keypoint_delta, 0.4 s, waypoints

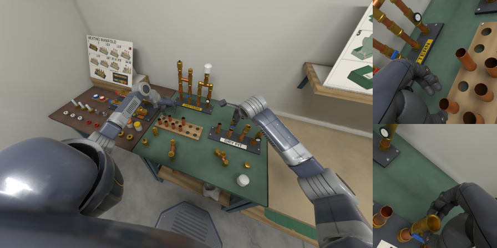R 256 498 423, 1 100 0, 37 0 93, 21, tips 15 29 124, 24 67 125, 6 65 125, -10 43 56, -22 41 51. L -107 559 541, 0 100 0, -86 0 -51, 31, tips 15 -24 124, 24 -70 125, 7 -70 125, -10 -40 66, -22 -39 59. Base. Head 22 51. Camera 1445, 0 78 63, 100 0 0

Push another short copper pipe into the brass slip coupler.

R502505497504501517493500490t502518495i499490497m500492497r500500500l500500500 L500508501504501502496501497t500500500i500500500m500500500r500500499l500500500 B500500500
